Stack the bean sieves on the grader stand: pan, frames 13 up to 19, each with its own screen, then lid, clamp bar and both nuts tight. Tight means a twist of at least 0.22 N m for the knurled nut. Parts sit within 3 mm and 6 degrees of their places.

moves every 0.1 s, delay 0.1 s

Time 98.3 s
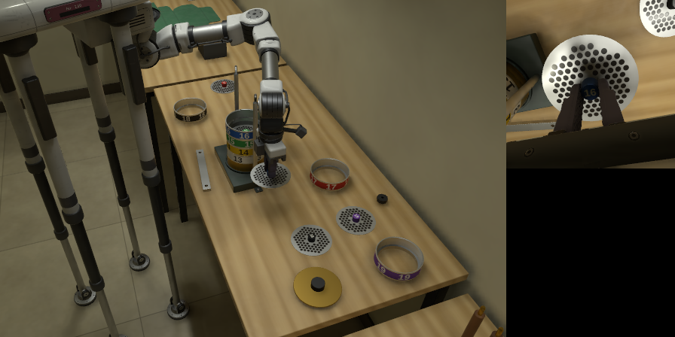C540 R511725509502600501533500406020e504652598

R456467509
R457471515
R459474523
R464477533e491488531
R470481541e494505540
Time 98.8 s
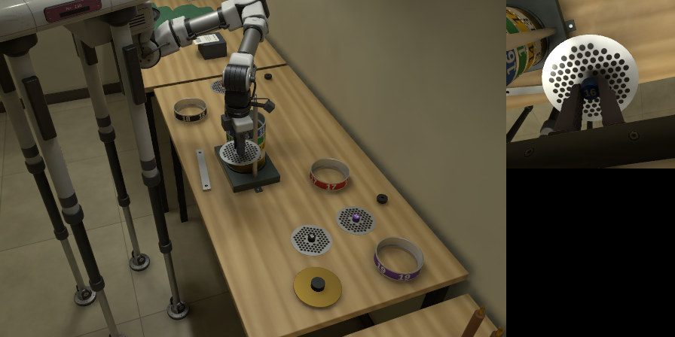C540 R489709516501600501533500406020e500640605

R480486547e492511546
R490492549e487507550
R501498549e483507552
R511502547
R522507543
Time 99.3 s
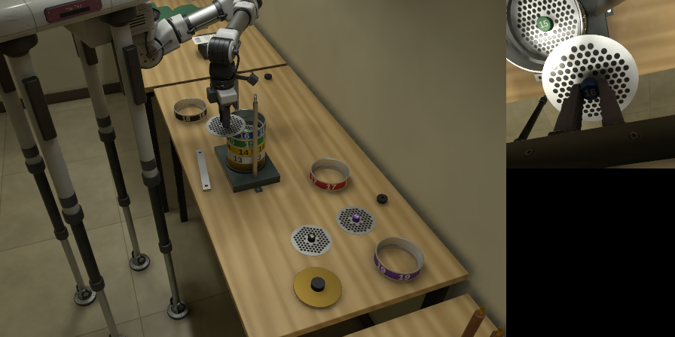C540 R480703539501600501533500406020e494642628

R529510537
R529511528
R523508518
R514505509
hold
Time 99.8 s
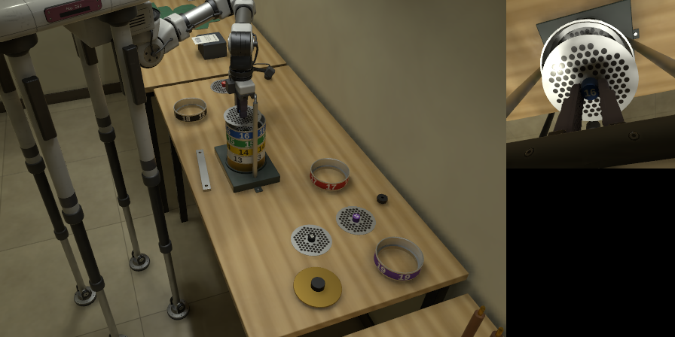C540 R493707556500600501533501406020e487648646

hold
hold
R500499500
hold
R500499500
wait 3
R500502499
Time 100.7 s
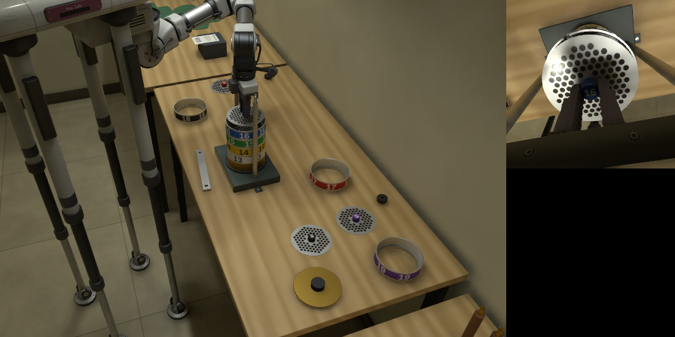C540 R494707557500600501533501406020e486648646

R500505499
R500506499
R500506500
R500506500
R500506500
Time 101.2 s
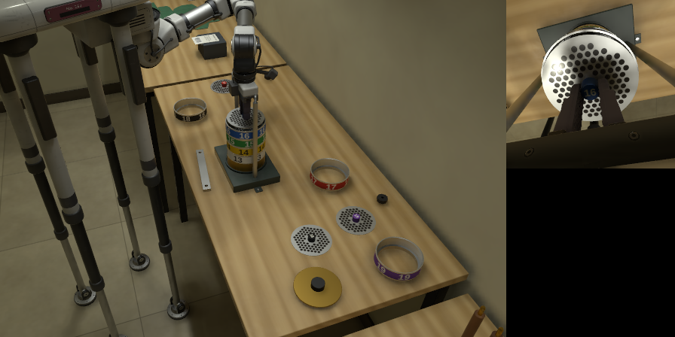C540 R494709556500600501533501406020e487649646

R500507500
R500509500
R500511500
R500512500e502510501
R500512500
